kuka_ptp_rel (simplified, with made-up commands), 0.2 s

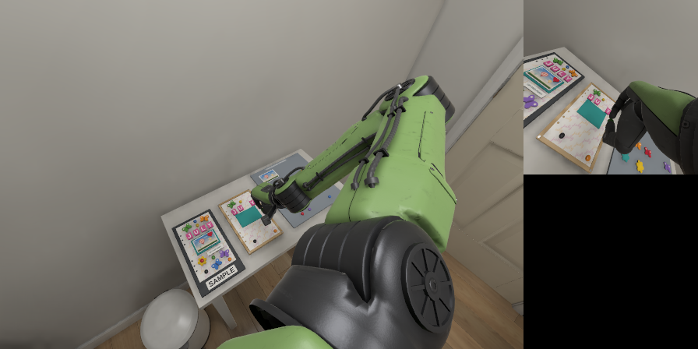R joints -54 94 130 -50 104, 344 -370 118, 0 -5 -100, 97 -24 2, 2, tips 18 34 107, 19 56 108, 7 45 64, -10 43 56. Torso joints 785. Base. Head -51 48. Camera 100 -61 730, 42 -52 -75, -78 -63 0

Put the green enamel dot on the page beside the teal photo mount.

PTP_REL {A1 0.38, A2 0.02, A3 -0.85, A4 3.97, A5 -0.21}
GRIP(0.0)
SET_middle({middle_x 0.0, middle_y -1.1, middle_z 1.2})
SET_ring({ring_x 0.0, ring_y -0.6, ring_z 1.9})
SET_torso({t1 2.1})
